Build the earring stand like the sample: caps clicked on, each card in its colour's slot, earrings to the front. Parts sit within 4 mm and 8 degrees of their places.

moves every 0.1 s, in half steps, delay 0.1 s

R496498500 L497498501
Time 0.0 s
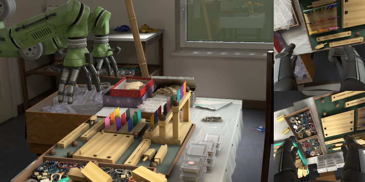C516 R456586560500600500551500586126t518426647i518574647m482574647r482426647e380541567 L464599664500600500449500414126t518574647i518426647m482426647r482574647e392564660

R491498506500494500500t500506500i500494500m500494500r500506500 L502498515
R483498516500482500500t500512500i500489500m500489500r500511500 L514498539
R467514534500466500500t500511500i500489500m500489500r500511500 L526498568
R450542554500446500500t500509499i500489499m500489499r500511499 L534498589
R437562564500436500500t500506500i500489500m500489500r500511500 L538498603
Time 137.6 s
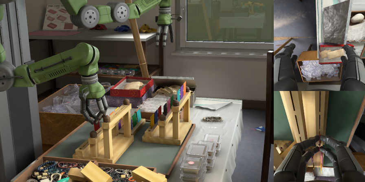C516 R461626607507600507404505527000t518495646i518507646m482506646r482494646e382578593 L537580772500600500466500406126t518574647i518426647m482426647r482574647e477536727

R502506508
R499500502494500501500
hold
hold
R497506501t500508496i500488494m500489495r500510495
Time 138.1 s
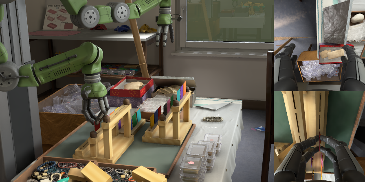C516 R461627609505600498404505527000t518495646i518507646m482506646r482494646e384578593 L537580772500600500466500406126t518574647i518426647m482426647r482574647e477536727

R497510501t500503499i500496499m500496499r500504499
R497506501t500499500i500501500m500501500r500499500
Rt500499500i500501500m500501500r500499500
R498500499t500498499i500502499m500502499r500498499
R498498499t500498499i500502499m500502499r500498499
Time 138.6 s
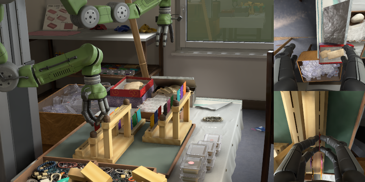C516 R461628609505600498404505527000t518493647i518509647m482508647r482492646e384578593 L537580772500600500466500406126t518574647i518426647m482426647r482574647e477536727

R498492499t500493500i500506500m500506500r500494500
R500480500
R511458509i500503501r500496501
R529436522500502500500
R553428540498502499500
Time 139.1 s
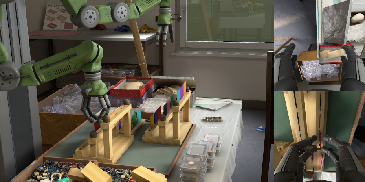C516 R463622611505600498404505527012t518486647i518515646m482514646r482486646e389576594 L537580772500600500466500406126t518574647i518426647m482426647r482574647e477536727

R571430553496502500500
R579442558496504500500
R579462558497504498500
R567488551
R551512539498502499500
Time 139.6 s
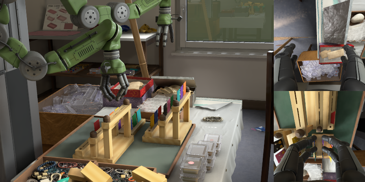C516 R483607625505600494405507530012t518486647i518514647m482514646r482486646e413570603 L537580772500600500466500406126t518574647i518426647m482426647r482574647e477536727

R535540526
R524560517499502497500
R511572509
R501574503
R498568499
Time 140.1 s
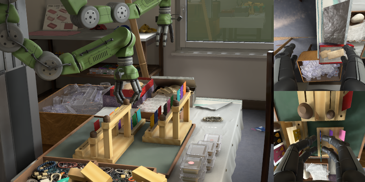C516 R491619631505600492405507531012t518486647i518514647m482514646r482486646e419573606 L537580772500600500466500406126t518574647i518426647m482426647r482574647e477536727

R497556498
R497534498
hold
hold
hold
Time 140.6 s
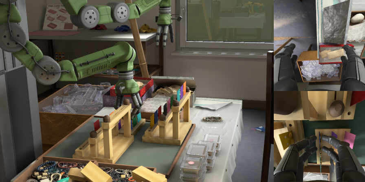C516 R491631631505600493405507531012t518486647i518514647m482514646r482486646e417576606 L537580772500600500466500406126t518574647i518426647m482426647r482574647e477536727

R497514498t500503500i500497500m500497500r500502500
R497526498t500505500i500495500m500495500r500505500
R498520499t500505500i500495500
Rt500505500i500495500m500495500r500505500
Rt500505500i500494500m500495500r500505500
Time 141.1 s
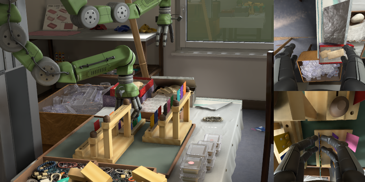C516 R491635631505600493405507531003t518491647i518510647m482510647r482490647e417577605 L537580772500600500466500406126t518574647i518426647m482426647r482574647e477536727

R497496498t500505500i500495500m500495500r500505500
R497486498t500502499i500497499m500497499r500502499
R498470499t500506496i500491495m500491495r500508496
R498440499t500510494i500485491m500486492r500513492
R495414497t500512494i500484491m500485492r500516492
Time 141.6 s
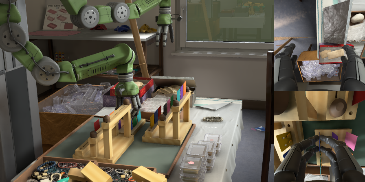C516 R491630631506600493405508531000t518493646i518507647m482507646r482493646e417576606 L537580772500600500466500406126t518574647i518426647m482426647r482574647e477536727

R487404490t500511495r500515493
R478410479502500501500r500514493
R465422465504500500500
R452438452504500500500
R439456439504500500500
